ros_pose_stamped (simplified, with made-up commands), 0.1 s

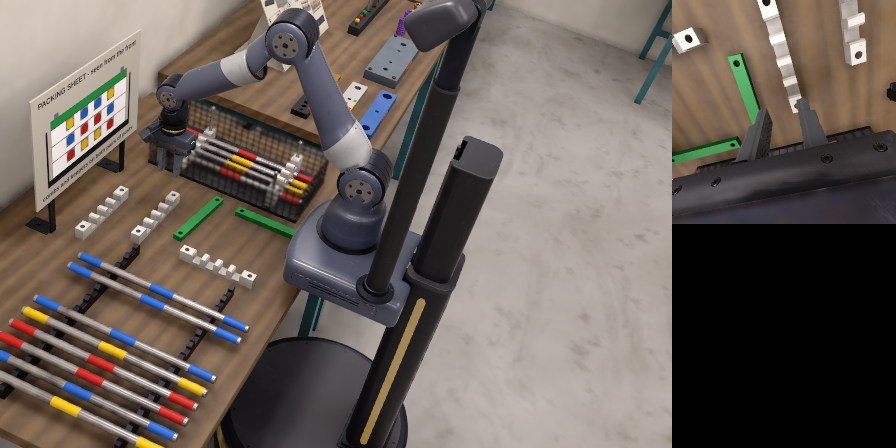R 537 45 959, 0 0 -100, 100 0 0, 31. Base. Camera -166 1386 2137, 14 -76 -64, -91 -35 21
pose: {position: {x: 0.5371, y: 0.0449, z: 0.9587}, orientation: {x: -0.708, y: -0.706, z: -0.001, w: 0.002}}
gripper: {position: 0.0306}
base: {forward: 0.0000, left: 0.0000, turn_left: 0.000}

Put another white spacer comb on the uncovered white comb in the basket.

pose: {position: {x: 0.5383, y: 0.0476, z: 0.9561}, orientation: {x: -0.708, y: -0.706, z: 0.000, w: 0.002}}
gripper: {position: 0.0396}
base: {forward: 0.0000, left: 0.0001, turn_left: 0.000}
